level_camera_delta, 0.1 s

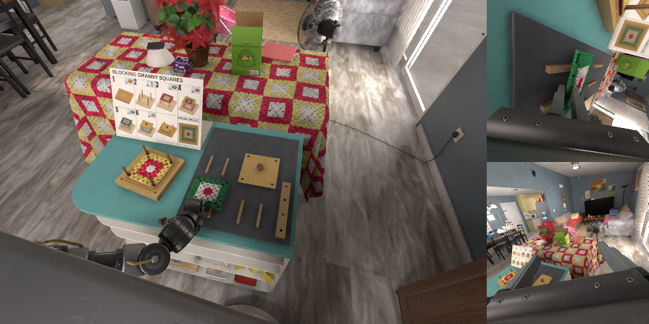R 520 182 210, -25 7 97, 96 -6 26, 110. L -148 748 394, 17 61 77, 13 -79 60, 14. Base. Camera 1584, 0 79 62, 100 0 0

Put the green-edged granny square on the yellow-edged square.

R500500501500500500500 L500503500498500500487 B500500500
